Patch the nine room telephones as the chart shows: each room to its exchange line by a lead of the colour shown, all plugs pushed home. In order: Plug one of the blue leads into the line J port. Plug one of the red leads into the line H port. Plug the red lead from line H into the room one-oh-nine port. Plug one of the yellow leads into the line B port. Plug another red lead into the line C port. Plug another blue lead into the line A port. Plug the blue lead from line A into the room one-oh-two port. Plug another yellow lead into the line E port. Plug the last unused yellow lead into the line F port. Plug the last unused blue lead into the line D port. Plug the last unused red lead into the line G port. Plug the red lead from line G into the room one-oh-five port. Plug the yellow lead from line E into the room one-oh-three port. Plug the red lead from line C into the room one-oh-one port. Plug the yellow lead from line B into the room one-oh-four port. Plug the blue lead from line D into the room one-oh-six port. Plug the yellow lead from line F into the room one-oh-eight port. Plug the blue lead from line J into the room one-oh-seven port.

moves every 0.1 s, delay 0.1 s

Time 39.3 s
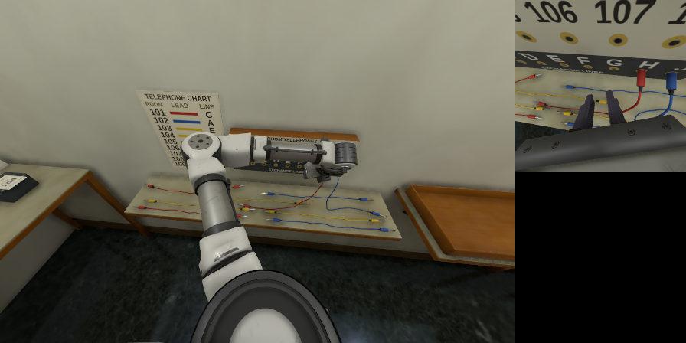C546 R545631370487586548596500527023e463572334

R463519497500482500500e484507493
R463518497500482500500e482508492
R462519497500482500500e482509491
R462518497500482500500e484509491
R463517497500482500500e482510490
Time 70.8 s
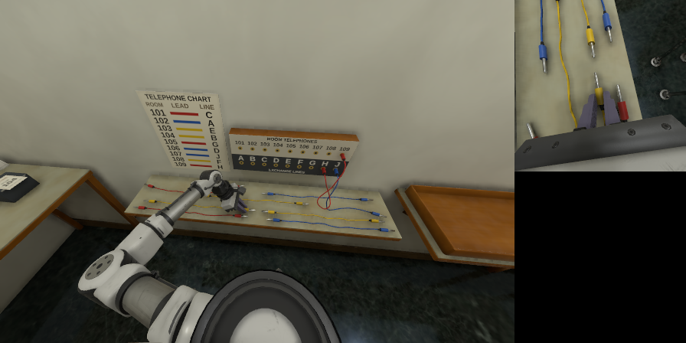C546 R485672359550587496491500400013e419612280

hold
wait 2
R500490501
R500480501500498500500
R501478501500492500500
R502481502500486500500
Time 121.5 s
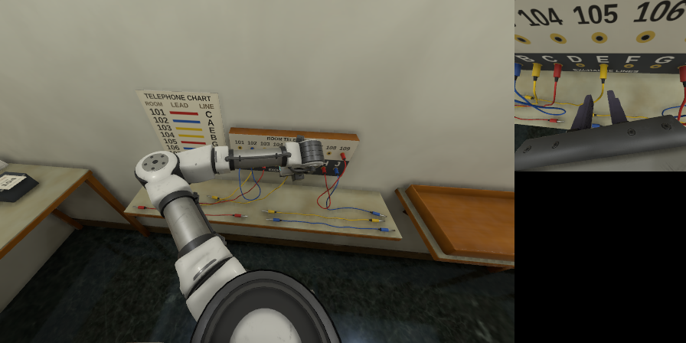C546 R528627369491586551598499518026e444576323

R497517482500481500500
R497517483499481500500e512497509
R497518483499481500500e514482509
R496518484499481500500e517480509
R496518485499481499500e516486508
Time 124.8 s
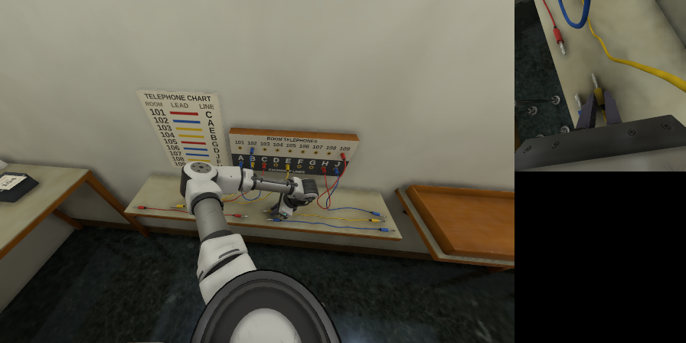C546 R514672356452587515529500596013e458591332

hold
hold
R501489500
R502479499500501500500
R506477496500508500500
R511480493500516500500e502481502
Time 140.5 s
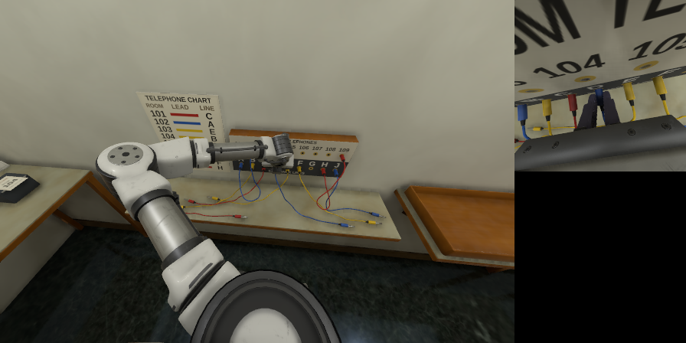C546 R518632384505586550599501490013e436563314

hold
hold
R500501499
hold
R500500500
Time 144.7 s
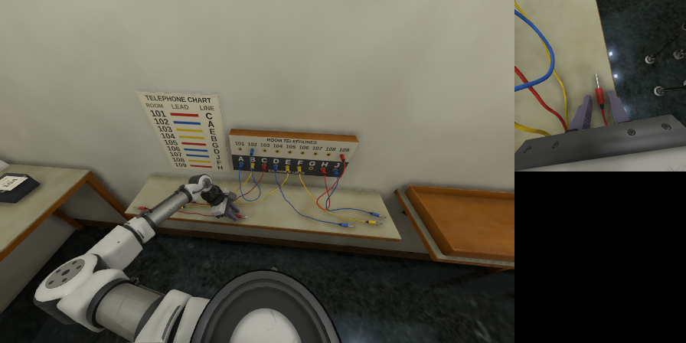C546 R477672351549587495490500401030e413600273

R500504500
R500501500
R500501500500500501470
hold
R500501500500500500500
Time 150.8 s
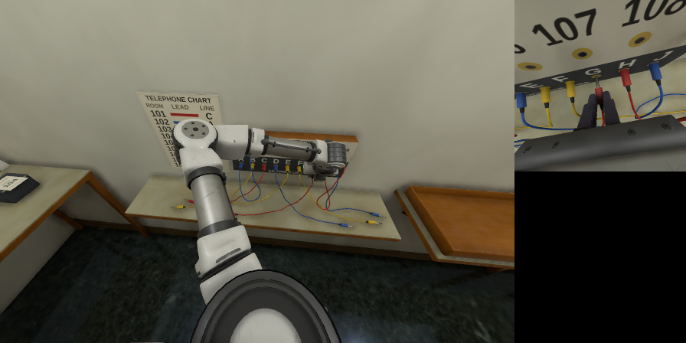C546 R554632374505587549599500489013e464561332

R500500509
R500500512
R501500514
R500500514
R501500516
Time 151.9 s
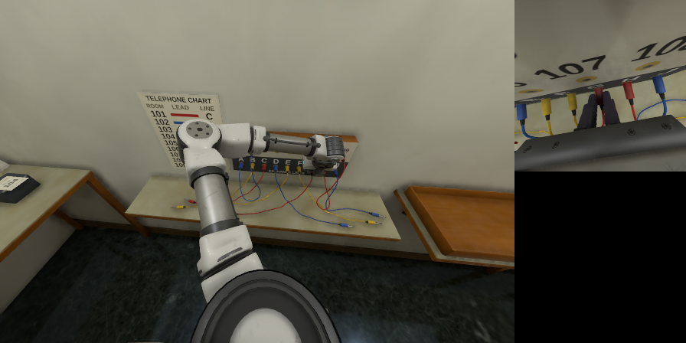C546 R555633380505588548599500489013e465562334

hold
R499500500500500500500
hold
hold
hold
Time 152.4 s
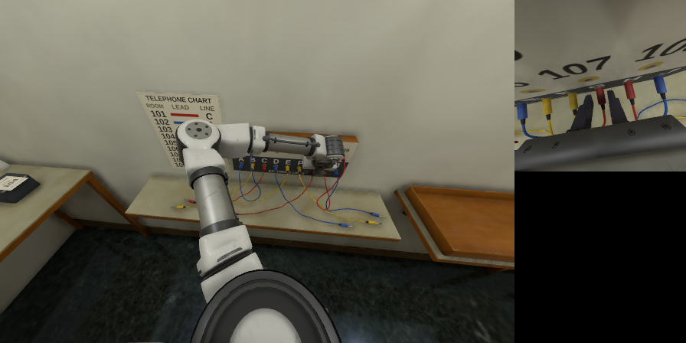C546 R555633380505588547599500490027e465562333

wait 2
R499486493e498489496
R497473485500499500500e496482493
R489476479500492499500e492482491
R481487479500485499500
R475497481500482499500
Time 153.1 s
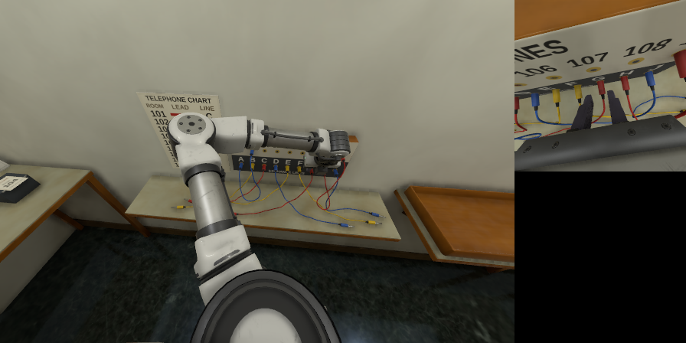C546 R551624373502588548600499498027e462555330

R472501482500481499500
R471505482500481499500
R471506482500482499500e489496492
R471507483499482499500e489496492
R470507484499481499500e488498492
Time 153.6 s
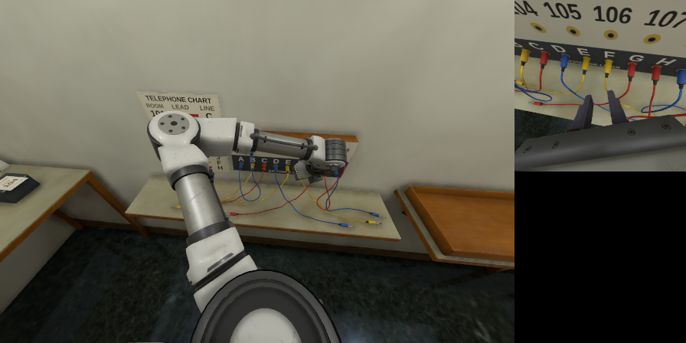C546 R538625364489588547596497528027e457553327

R470509485499481499500e488501493
R470510486500482500500e488502493
R470509486500482500500e487502492
R470509487500481499500e486503491
R469510488500481499500e484504490
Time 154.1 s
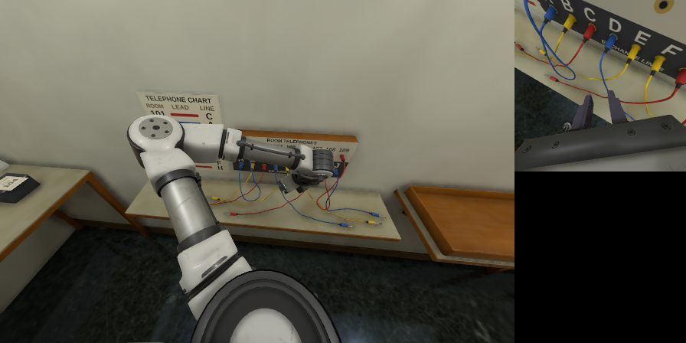C546 R522630356475588541581495559027e450554322

R469512488500481499500e485505490
R470512489499482499500e484504489
R470512490499482499500
R469513491500481499500
R469514493500481499500
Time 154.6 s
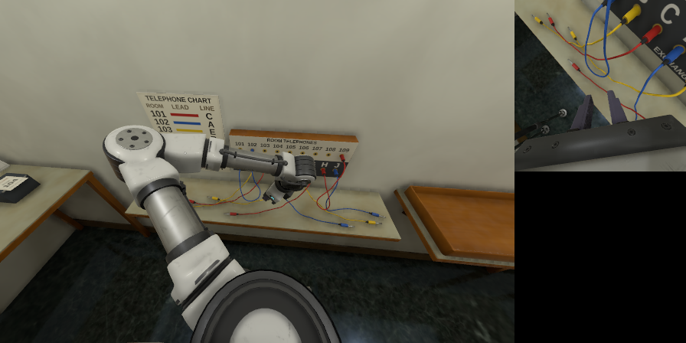C546 R506636351465589530556494583027e441556317

R469514494500482499500e485507487
R469515495500482499500e486506487
R470516497500482499500e487508488
R471518499500481499500e487511489
R472520501500481499500
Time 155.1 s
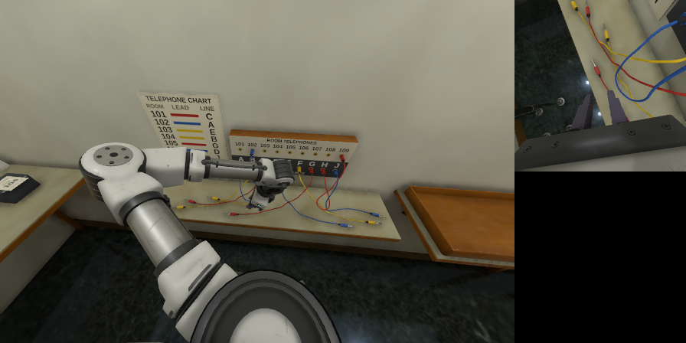C546 R488645348459590515521493597027e431562309

R474521503500482499500
R478524505500484499500
R484525506500487500500
R492517504500493500500
hold
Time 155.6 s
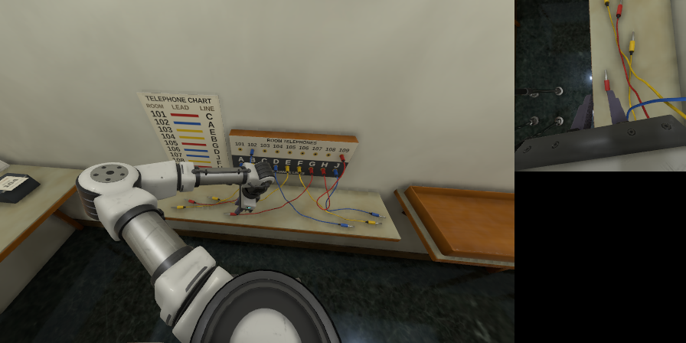C546 R477656349457590503493493600027e428570307

hold
R500499500500500500500
R499502501e500497500
R495512504502504503500e502500503
R492522507504507505500e504506506
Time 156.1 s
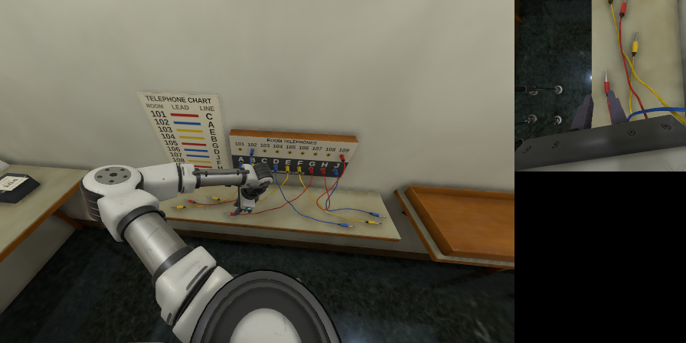C546 R476657350457590502491493599027e428571307

R491527508505509506500
R491526508505508505500e500521502
R494523506503505503500
R498519503e498524499
R500513502
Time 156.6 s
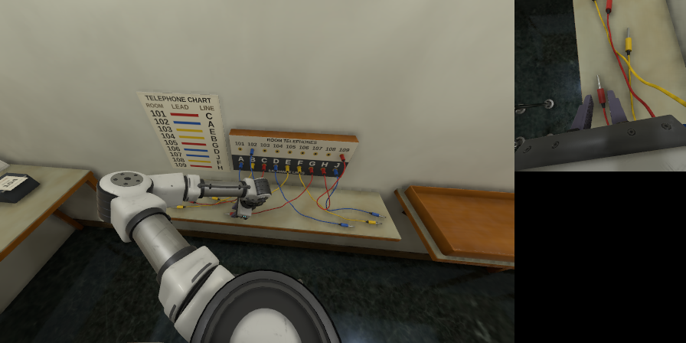C546 R472670354451586514505486599027e429578309

R500508501
hold
hold
R500502500500500500473
hold
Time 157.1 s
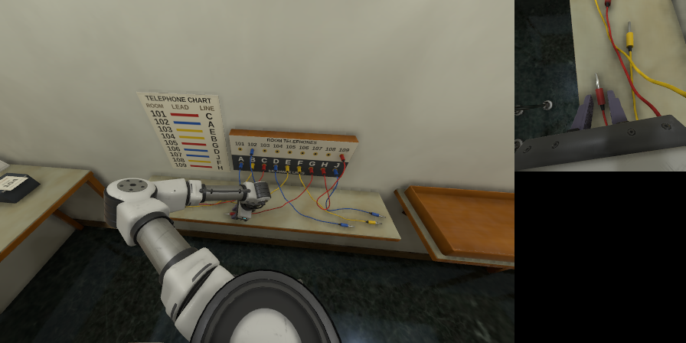C546 R472673354450586515505486599027e429582309

hold
hold
hold
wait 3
R500490499
R499479498500501500500
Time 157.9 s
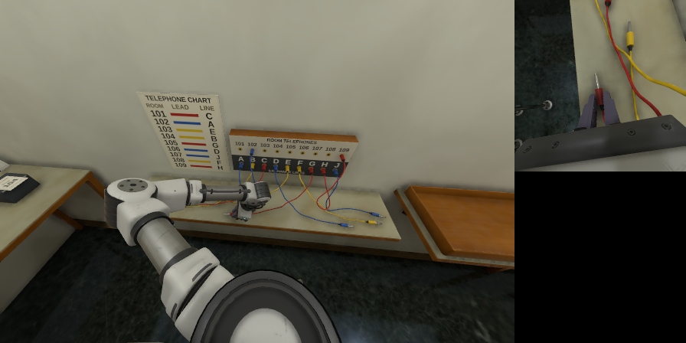C546 R472673354450586515505486599013e429582309

R497467499499508501500e494473491
R495461501499515501500e493464486
R495458503499519501500e492461481
R497459504499519502500e493464480
R501458505499519502500e496465481
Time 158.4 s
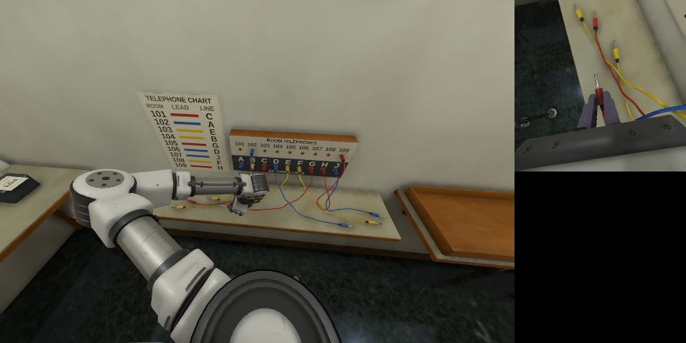C546 R470657354453585523523487596013e425568302

R506459505499519502500e496470481
R510459504499519502500e493485481
R513461504499519502500e494489483
R516462505499519501500e496491486
R520464505499519501500e496500491
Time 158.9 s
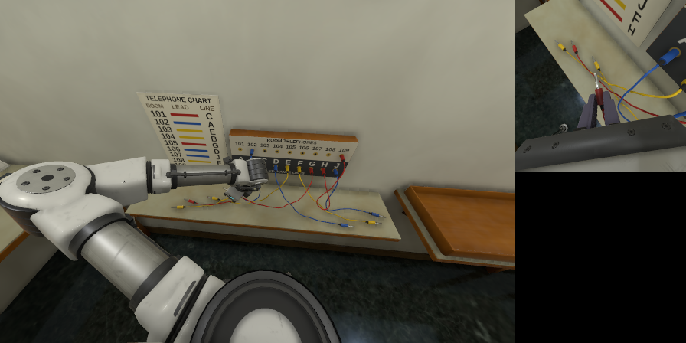C546 R474635356461584537556490582013e423556292

R524467504499519502500e498500497
R528470504499519502500e503493502
R532472505499519502500e507488506
R534475505499519501500e508492509
R536480505499520501500e507507516
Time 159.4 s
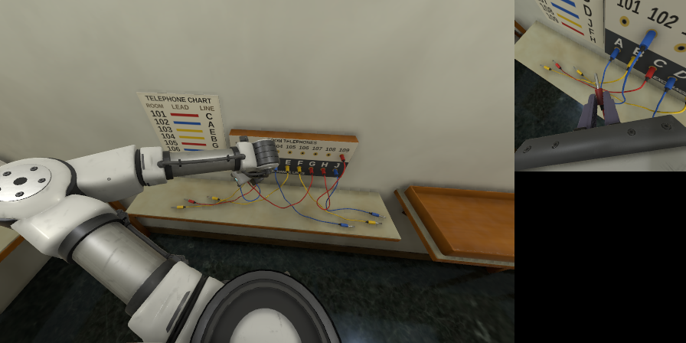C546 R487617359473584547582494558013e423552291

R538484505499520501500e508513521
R540489506499519501500
R541492507500519502500
R542496508500519502500
R541500510499519501500e517502523
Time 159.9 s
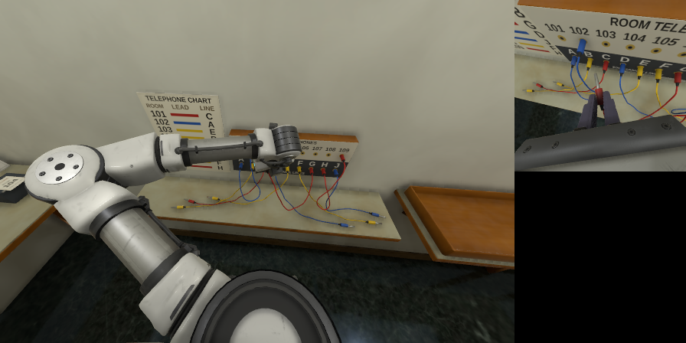C546 R508609362489585552597497525013e429555302

R538504512499519501500e517502521
R535506515499518501500
R526506517500514501500
R516505518500509500500
R508502511500504500500
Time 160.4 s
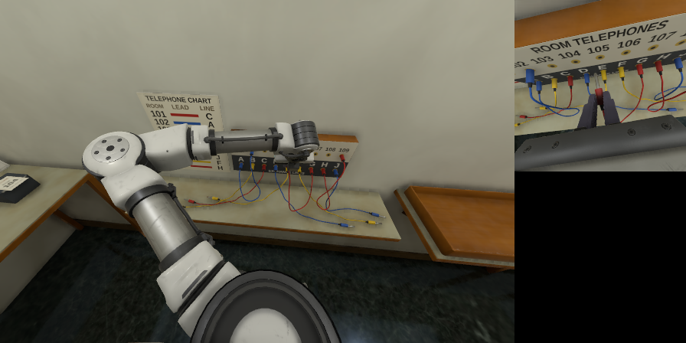C546 R527611369504585552600500493013e438557314

hold
R500500500
hold
hold
R500500505500501500500
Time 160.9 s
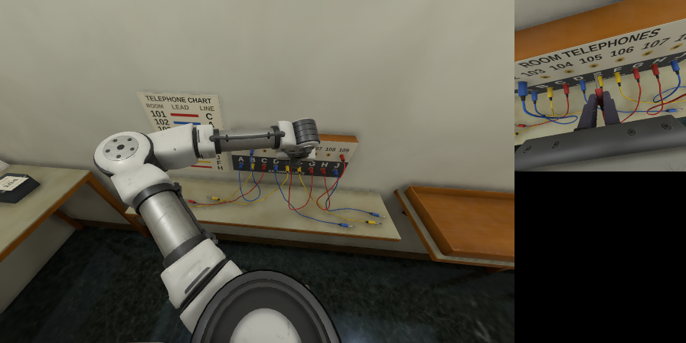C546 R529612371506585552599500489013e439558315

R500501509
R500501510500501500500
R501500509
R501499509
R501500508
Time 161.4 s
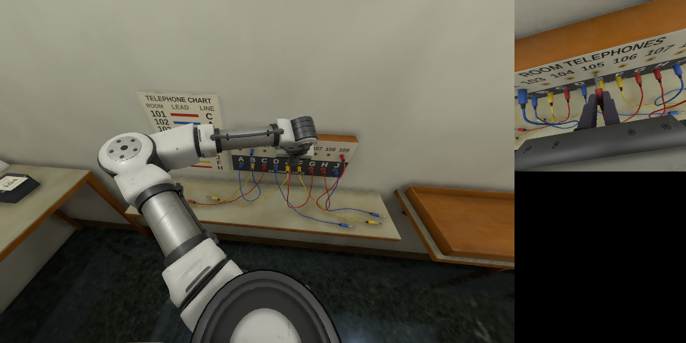C546 R529612375506586551599500488013e440559316

hold
hold
hold
R500500505e502497501
R501500509
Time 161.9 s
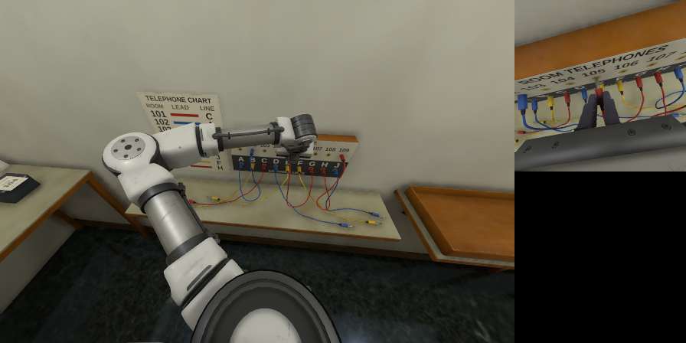C546 R529612377506585552599500488013e440560317

R501499512
R501500513
R501500514
R501500515
R501500512
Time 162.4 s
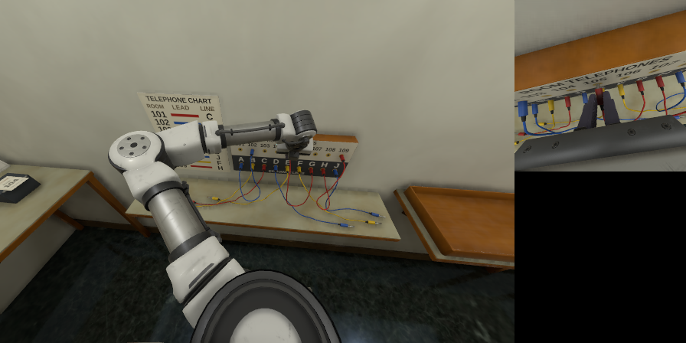C546 R530612382506586550599500488013e442560319

hold
hold
R500500503501500500500
R500499500500500500514
hold
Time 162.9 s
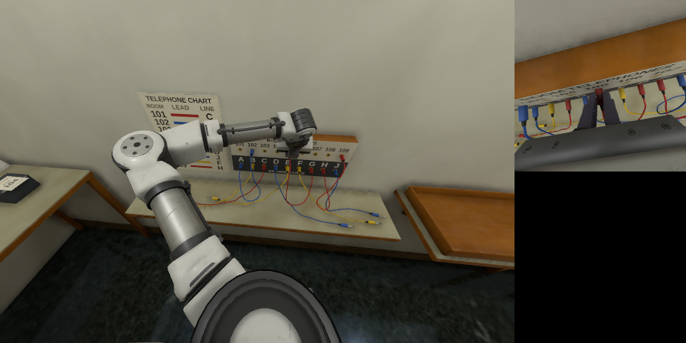C546 R530612383506587550599500488013e443560319

hold
hold
hold
hold
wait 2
R499486492e497490494
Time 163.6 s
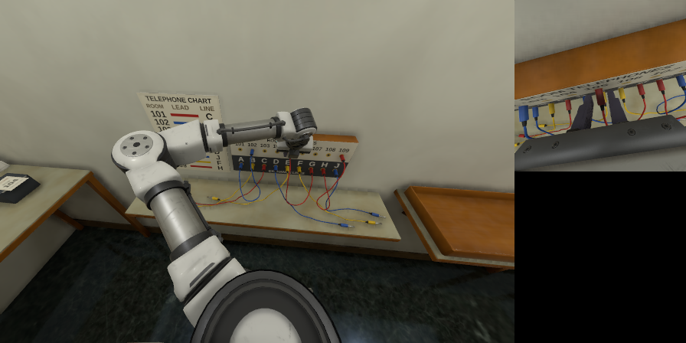C546 R530612383506586550599500488027e443560319

R496474484500499500500e494483489
R483477476500493500500e487484482
R469489473500486500500e481489477
R457501476500483500500e476494472
R452509479499482500500e474498470
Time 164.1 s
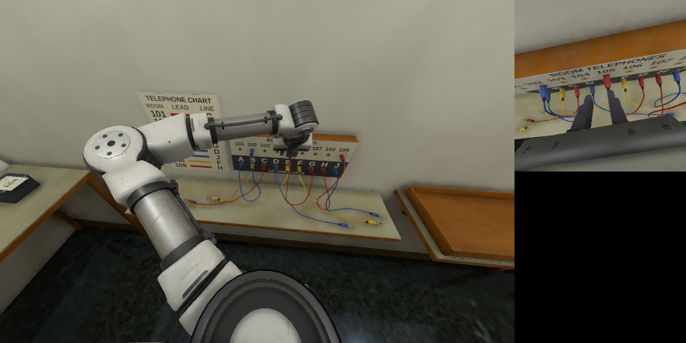C546 R523604374501586551600500498027e438554312

R449514483499481500500e476502471
R449517486499481500500e478505472
R449520489500481500500e480506472
R450523492500481500500e482507474
R451525495500482500500e485510478
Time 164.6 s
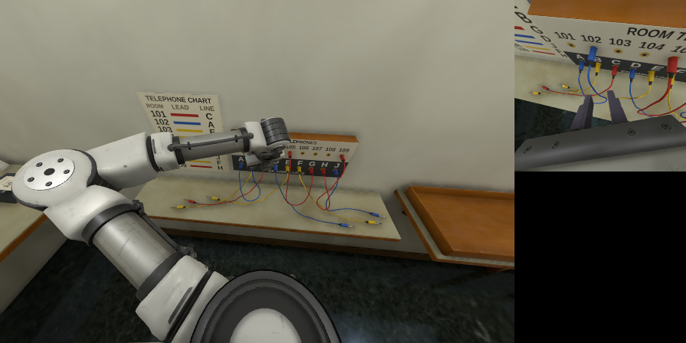C546 R497611365484586548595500532027e425555296

R453527498500482500500e487513482
R455530501500482500500e490512486
R457532503499482500500
R459535505499481501500
R463538507500481501500
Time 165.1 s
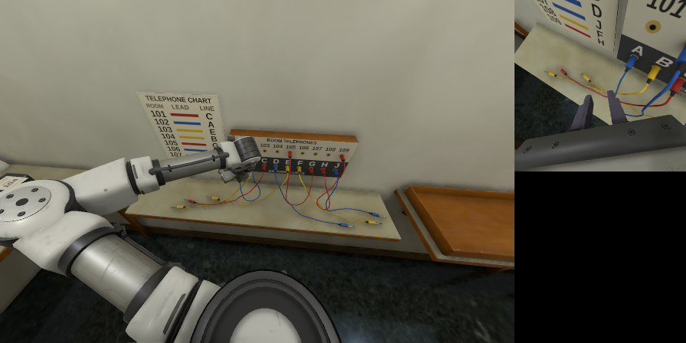C546 R472626365470587540579499561027e418562287

R467540510500482500500e499522507
R471542511500483500500e501523510
R475544511500483500500e504526514
R480545511500483500500e505528515
R487542510500486500500e507527517
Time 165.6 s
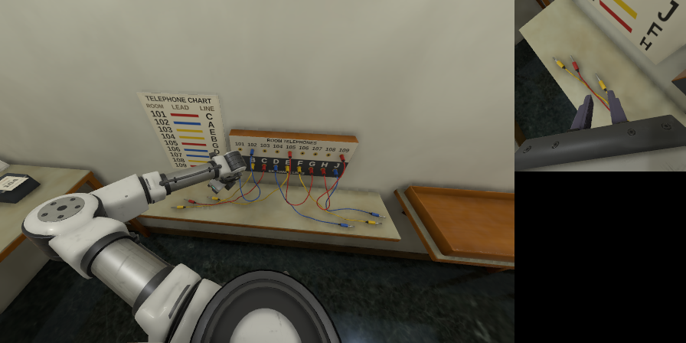C546 R454650371457587526551500586027e419577293

R492535507500490501500
R497520503501495501500
R500507501501498500500
hold
R500500500
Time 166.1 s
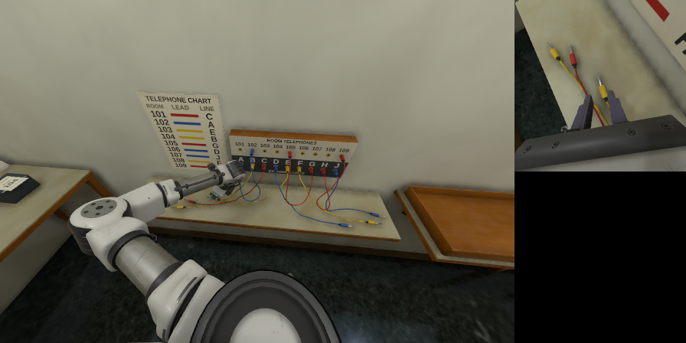C546 R451663373454586520540500592027e421584297

R500501500500502500508
R498506502500508500500
R496510504499515500500
R496513505499519500500e494498489
R497513505500519500500e494496489
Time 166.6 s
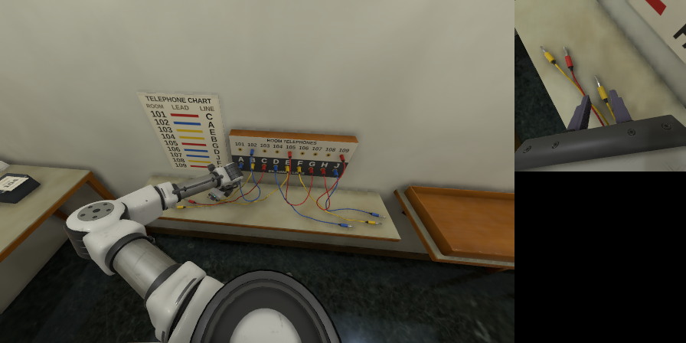C546 R450665374456587525550500587035e420585295

R497515504500513500500
R498517502500506500500
R499515501500502499500
R500511500
R500505500
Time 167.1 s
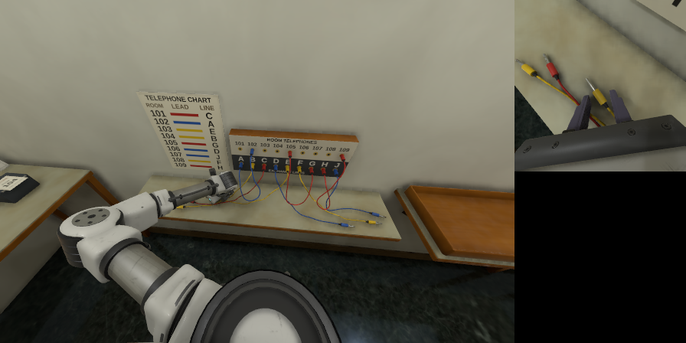C546 R449673375463587532566500575035e418586292

hold
hold
R500501500500500500465
hold
hold
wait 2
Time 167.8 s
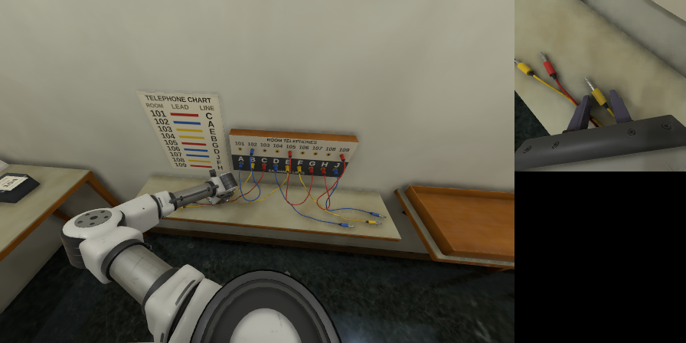C546 R448674375462587532566500575031e418587292

hold
hold
hold
hold
hold
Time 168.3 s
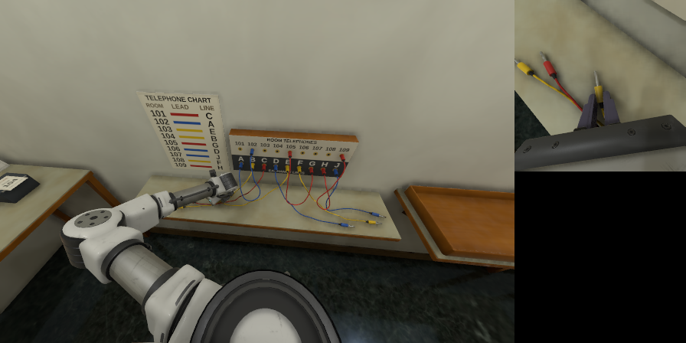C546 R449674376463587533566500575012e418587292

hold
hold
hold
R499490500
R501478500500501500500e497484496
R509466496500506500500e496476494
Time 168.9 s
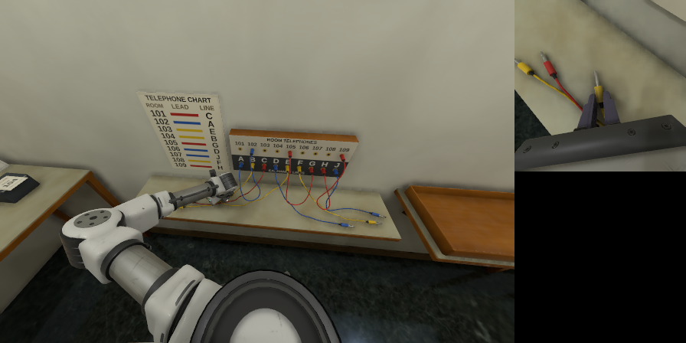C546 R449673375463587533566500575012e418586291

R519460491500512500500e496471490
R524457488501515501500e494469485
R526457487501516500500e497470486
R527456488500516500500e498469486
R528456489500516500500e500472488
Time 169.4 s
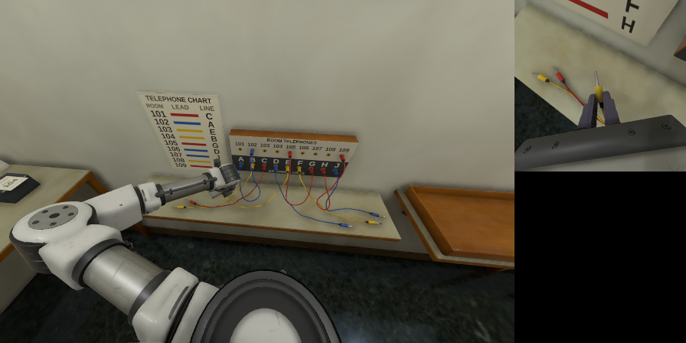C546 R459650370471586542582500558012e416569284

R529456490500516500500e501472488
R529456491500516500500e502472488
R530456492500516500500e503475490
R530456493501516500500e504477491
R532458495501517500500e502490496
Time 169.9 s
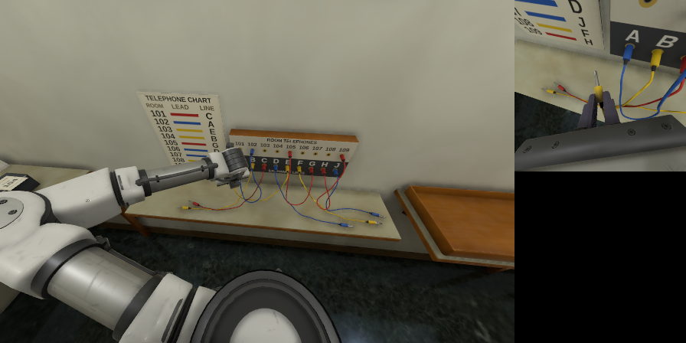C546 R475626365484586549595500531012e417554279

R535461497500517500500e501502504
R540468501500516500500
R544477507500516500500
R541493514501515500500
R534506519501513500500
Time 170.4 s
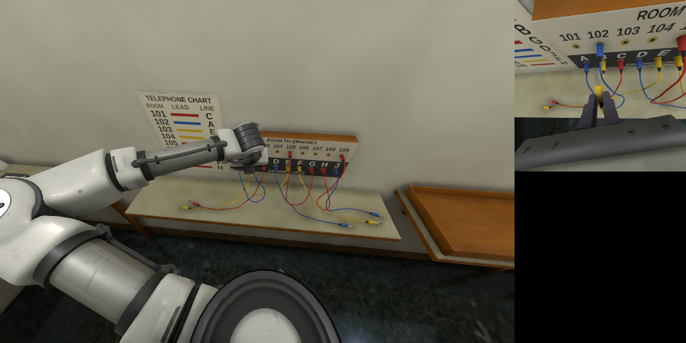C546 R493610365498586551600500504012e420554284

R523510521501509500500e510506525
R513507519500505499500e508504517
R505503512
R501501504500501500500
hold
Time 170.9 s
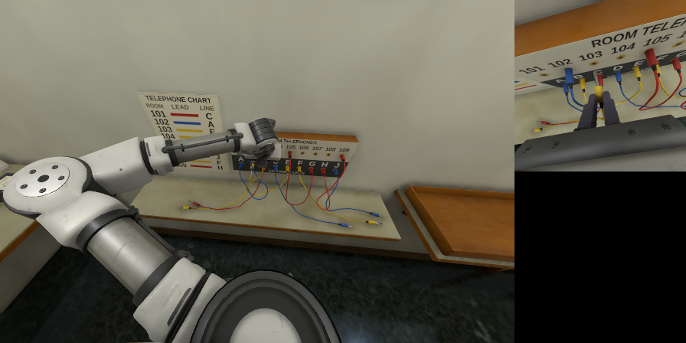C546 R504613374506586551599500490012e424556296

hold
hold
R501500504501500500500
R501500507502500500500
R501500508
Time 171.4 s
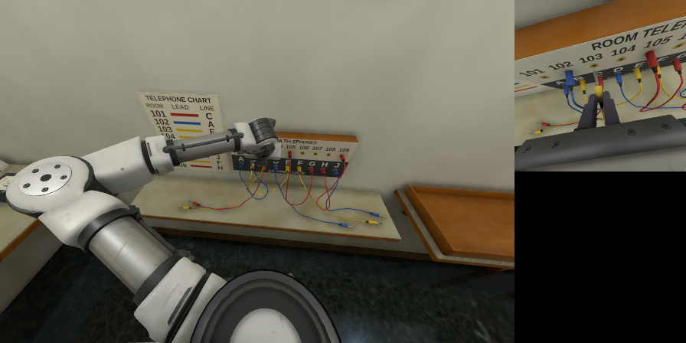C546 R504613375506585552599500489012e424556296

R501500507
R501500507
R501500507
R501500507
R501500507
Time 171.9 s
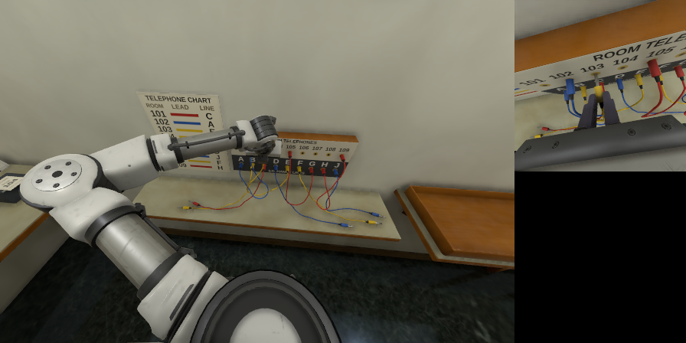C546 R505613379506585553599500489012e426557298

hold
R500500503
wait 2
R500500503
R501500506
R501500508
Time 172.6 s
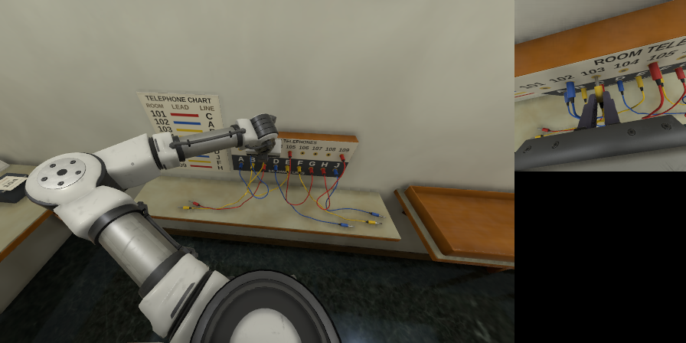C546 R505613380506585552599500489012e426558300

R501501508
R500500507e501500502
R501501509e502499503
R501501511e502500504
R501501512e502501504
